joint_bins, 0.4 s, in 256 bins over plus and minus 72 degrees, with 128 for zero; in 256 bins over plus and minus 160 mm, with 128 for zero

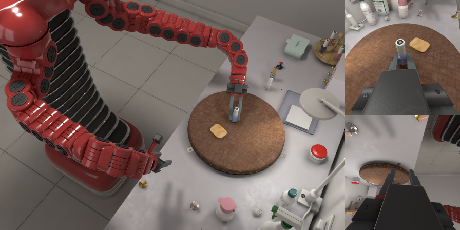R joints 71 30 -33 4 38 -35 104, 635 -173 95, 3 59 -81, -99 12 4, 37. L joints 41 26 -12 2 53 -27 -90, 761 170 26, 35 -77 -54, -91 -42 0, 21. Torso joints 531. Camera 941 -619 1129, -30 49 -82, 85 52 0

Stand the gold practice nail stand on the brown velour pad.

137 129 136 120 141 130 88 119 124 128 131 128 129 128 126 41 131
